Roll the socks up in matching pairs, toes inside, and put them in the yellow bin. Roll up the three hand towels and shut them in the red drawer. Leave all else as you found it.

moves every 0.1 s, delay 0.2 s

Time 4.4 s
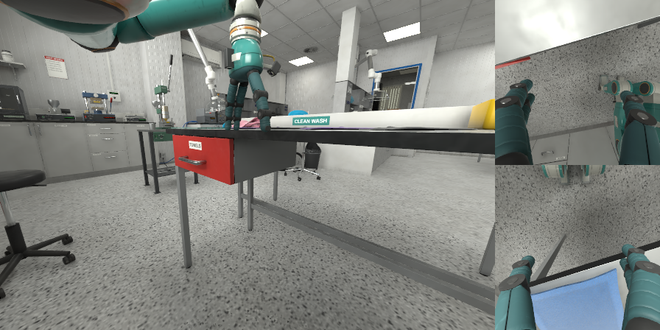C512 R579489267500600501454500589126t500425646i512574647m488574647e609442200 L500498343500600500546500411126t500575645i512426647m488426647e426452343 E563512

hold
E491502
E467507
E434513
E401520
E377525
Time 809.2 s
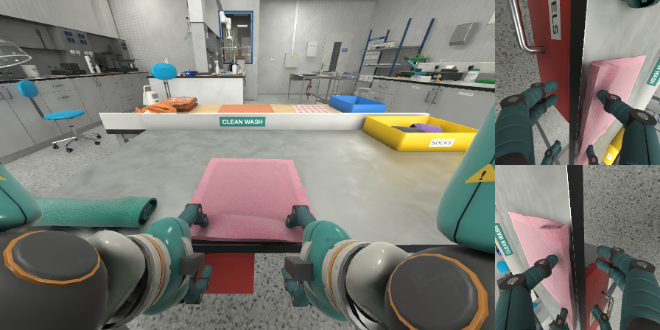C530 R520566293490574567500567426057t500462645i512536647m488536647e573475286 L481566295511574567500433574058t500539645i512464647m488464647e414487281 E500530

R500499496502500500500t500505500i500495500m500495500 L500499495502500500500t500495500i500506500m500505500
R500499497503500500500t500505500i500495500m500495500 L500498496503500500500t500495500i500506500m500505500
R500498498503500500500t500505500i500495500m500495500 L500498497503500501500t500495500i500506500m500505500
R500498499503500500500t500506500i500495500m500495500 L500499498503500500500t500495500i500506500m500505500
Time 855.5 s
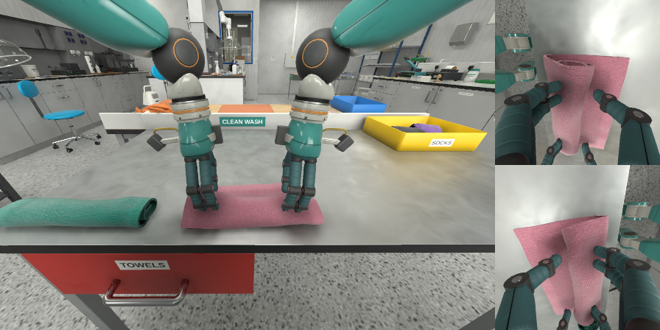C530 R521556316489599490498490400046t500468646i512531647m488531647e578457285 L482556317511599490498510599046t500532646i512469647m488469647e424459286 E500530

R500498501501499500500 L500498501501501500500
R500496500502500500500 L500495500502500500500
R500493499503500499500 L500492499503500500500
R500491499503500500500 L500491499503500500500
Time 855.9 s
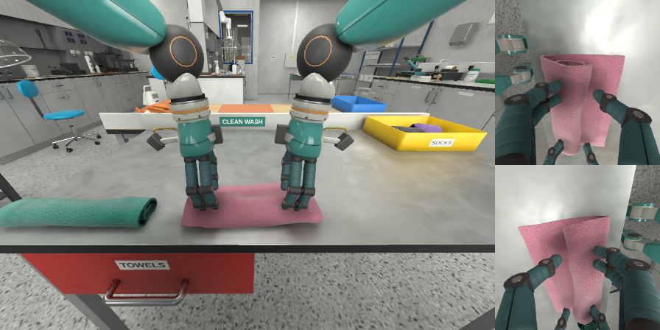C530 R521555317489599494500494400046t500468646i512531647m488531647e578456284 L482555318510599494500506600046t500532646i512469647m488469647e424458285 E500530

R500489499504500500500 L500490499503500500500
R500490499504500500500 L500490499504500500500
R500490499504500500500 L500490499504500500500
R500490499504500500500 L499490499504500500500
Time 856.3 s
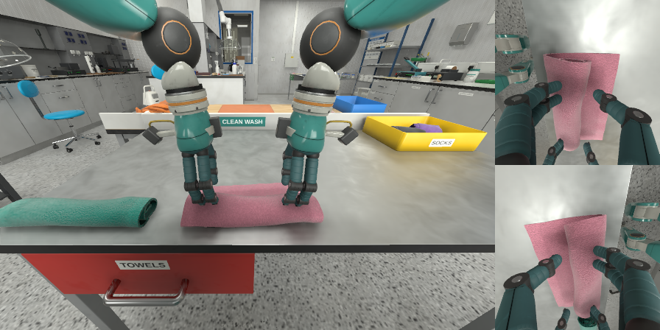C530 R521552316489599498500498400046t500468646i512531647m488531647e580452284 L482552318511599498500502600046t500532646i512469647m488469647e422454285 E500530

R500491499503500500500e500488497 L500492498503500500500
R500494500502500500500 L500494499502500500500
hold
hold
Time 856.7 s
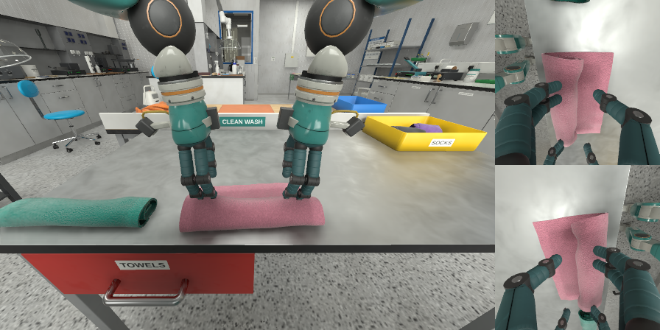C530 R521547316489599504500504400046t500468646i512531647m488531647e580447282 L482547317511599504500496600046t500532646i512469647m488469647e421450283 E500530

hold
R500499500
hold
hold
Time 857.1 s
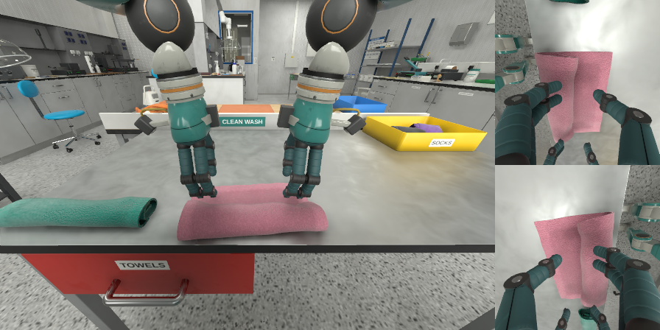C530 R521546316489599505500505400046t500468646i512531647m488531647e580446282 L482547317511599505500495600046t500532646i512469647m488469647e421449283 E500530

hold
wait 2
R500499495502500500500t500492500i500508500m500508500 L500499496502500500500t500508500i500491500m500492500
R500499490504500500500t500484500i500516500m500516500 L500499491505500501500t500516500i500484500m500484500e502488498
R500498486507500499500 L500499485507500501500e502483496
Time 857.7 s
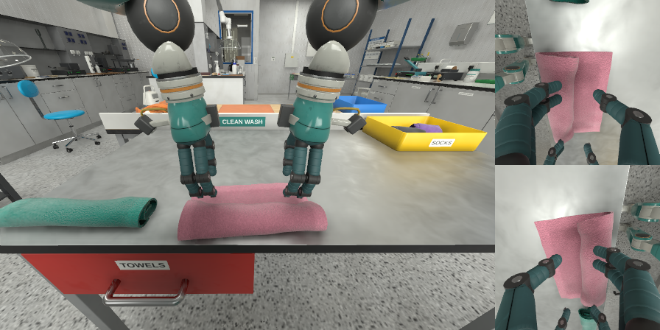C530 R521546316489599505500505400046t500468646i512531647m488531647e580446282 L482547317511599505500495600047t500532646i512469647m488469647e421449283 E500530

R500499483508500499500 L501499481508500500500e502483496
R500499482509500500500 L500499481508500500500
R501501482509500500500 L500501481508500500500
R500502484508500500500 L500502483507500500500
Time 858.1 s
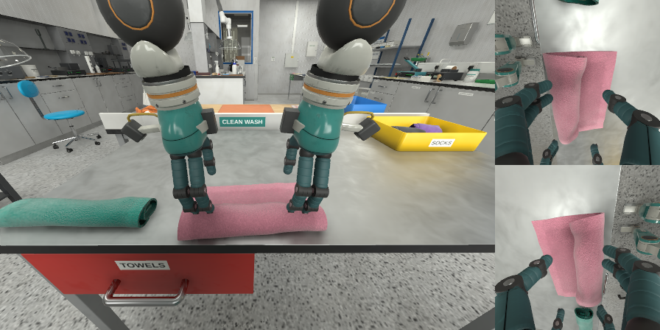C530 R521546309490598515500516401076t500453646i512546647m488546647e580440280 L482546311510598516500484599076t500548646i512454647m488454647e421443282 E500530

R499505484506500500500 L500505483506500500500
R500510484505500500500 L500510483505500500500
R500514486506500500500 L500514484505500500500
R500516490507500500500 L500516488506500500500
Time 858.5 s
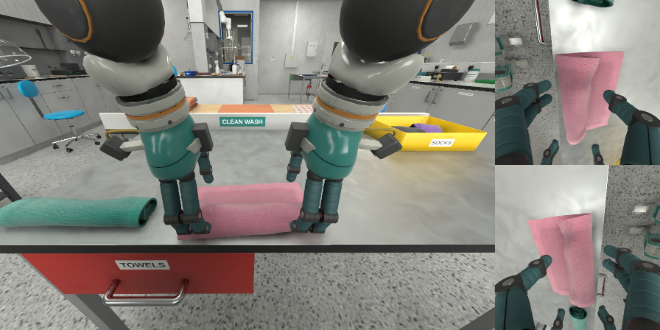C530 R521547302490596526500526403077t500452646i512547647m488546647e579437280 L482548303510596526500474597078t500548646i512453647m488453647e422441281 E500530

R500517494508500500500 L499516493508500500500
R500518497511500500500 L499517497511499500500
R500518499513500500500 L500518499513499500500
R499517500513500501500 L501519500513500500500
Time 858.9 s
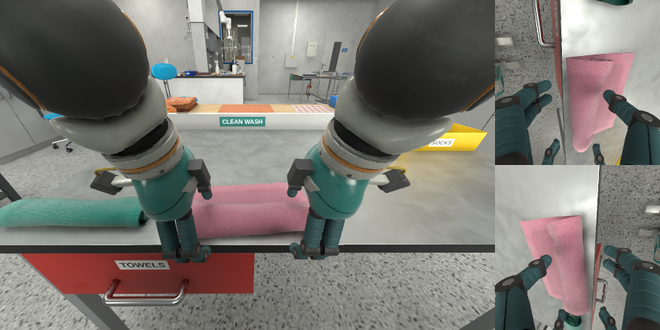C530 R522553298490593534500535406077t500452646i512547647m488547647e579445282 L482553299511593534501466594078t500548646i512453647m488453647e422447283 E500530

R499517500511500501500 L500518500511500500500
R500515500508500500500 L500515500508500500500
R500510500505500500500 L500510501505500500500
R500505500 L500505500
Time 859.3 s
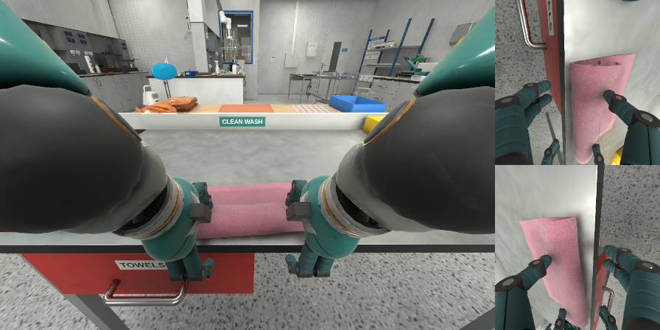C530 R521562298489585552500552414077t500452646i512547647m488547647e578458285 L482562299510585551500448586078t500548646i512453647m488453647e424460286 E500530

hold
hold
L500501500
hold
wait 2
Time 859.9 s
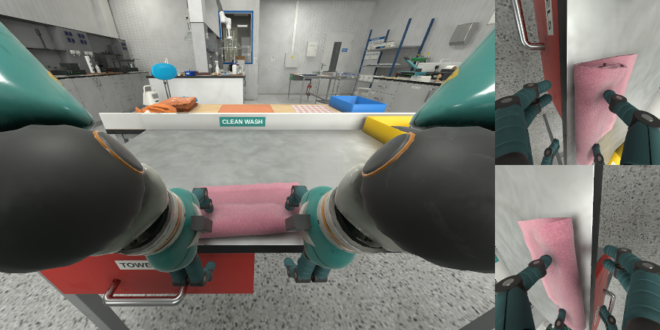C530 R521563298489583554500554416078t500452646i512547647m488547647e577463285 L483564299510583554500446584078t500548646i512453647m488453647e424464286 E500530

R501501501
Lt500499500
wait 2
R500500495503500500500t500509500i500492500m500492500 L500501496503500500500t500491500i500509500m500508500
R500501490505500500500t500513500i500488500m500488500 L500501491505500500500t500488500i500512500m500512500
R500501488506500500500m500488500 L499501489506500501500i500512500m500512500
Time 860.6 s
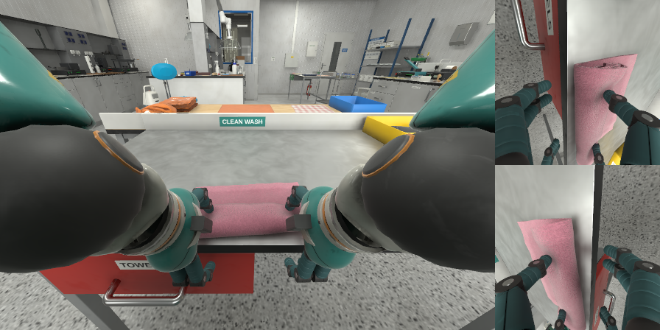C530 R522564299489583554500554416078t500452646i512547647m488547647e577463285 L483564299510584554500446584078t500548645i512453647m488453647e424464286 E500530

R500500489506500500500t500511500i500488500m500488500 L499500490506500500500t500489500i500512500m500512500
R500501490505500500500t500512500i500488500m500488500 L500501491505500500500t500488500i500512500m500512500
R499500491505500500500t500512500i500488500m500488500 L500501492505500500500t500488500i500512500m500512500
R499500491505500500500t500513500i500487500m500488500 L500501493505500500500t500488500i500512500m500512500
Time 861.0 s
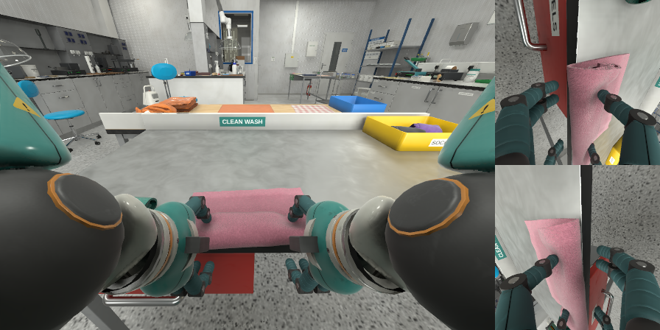C530 R522564294489579561500561421054t500463646i512535647m488534647e576468286 L482564296511579561500439579056t500538646i512466647m488465647e426469286 E500530

R500500492505500500500t500514500i500487500m500488500 L500501494505500500500t500500499i500512500m500512500
R500500494505500500500t500508499i500491500 L500500495504500500500t500499499i500508500
R500500496504500500500t500507498i500496499m500496499 L500500496504500500500t500493498i500502499m500502499
R500500497503500500500t500511496i500494498m500494498 L500500498504500500500t500487498i500501498m500502498e508504500
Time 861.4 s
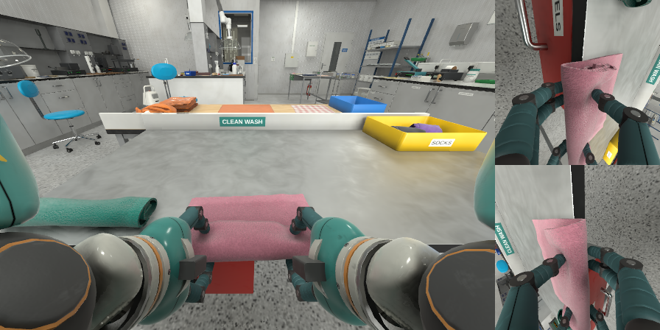C530 R521563291489573567500567426029t500475647i512521647m488521647e573473286 L483564293511573567500432574034t500530646i512480647m488479647e428474286 E500530

R500500498503500500500t500512497i500494498m500494498 L500500499504500501500t500487498i500502498m500502498e507503500
R500500500503500500500t500511497 L500499500504500501500e504503500
R501500501503501500500 L499500500503500500500i500503500m500502500e503504500
R501500501503501500500i500496499m500496499 L500499501503500500500t500494499m500503500e502504501
